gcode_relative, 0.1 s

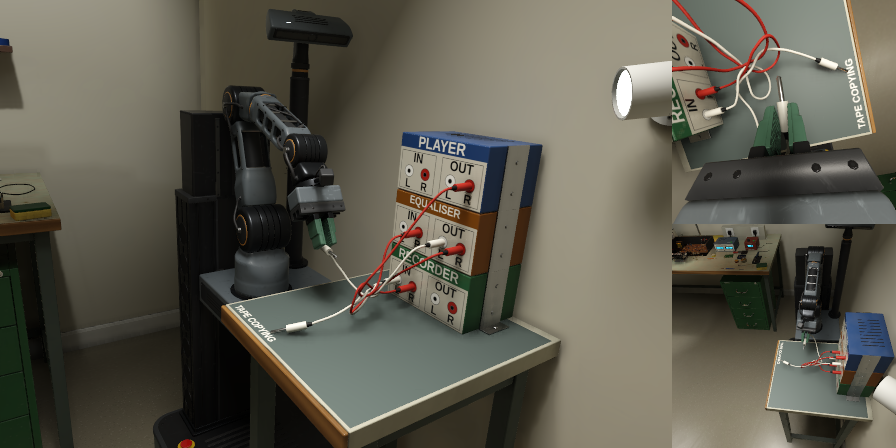R 369 -28 139, 54 -7 -84, -13 -99 0, 13. Base. Camera 1087 -536 431, -77 57 -28, 58 81 6

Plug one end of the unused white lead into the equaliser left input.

G91 G1 X2.2 Y4.3 Z2.7 A0.0 B0.0 C5.2 S0.5
